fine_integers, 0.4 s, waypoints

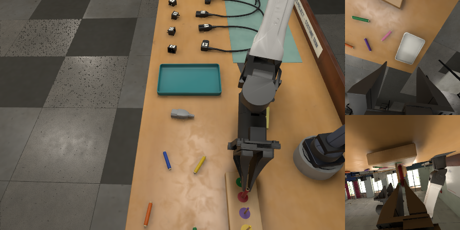R 203 61 65, 20 90 -38, -98 22 -1, 9. L 397 297 129, 5 2 -100, -1 100 2, 75. Camera 356 232 593, -2 -59 -81, -99 11 -5
20308,6105,6490,-13018,16066,8547,850,39651,29745,12867,-179,30926,249,7500

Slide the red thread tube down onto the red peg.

20308,6105,6490,-13018,16066,8547,2350,39648,29732,12870,-173,30925,248,7500
